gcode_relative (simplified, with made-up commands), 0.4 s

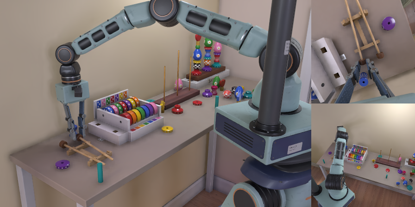R 462 473 38, -8 -2 -100, -24 97 0, 23. Base. Camera -671 772 591, 82 -44 -36, -47 -88 1

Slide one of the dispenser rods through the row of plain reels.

G91 G1 X-9.7 Y6.4 Z21.8 A-0.1 B0.0 C8.5 S12.8
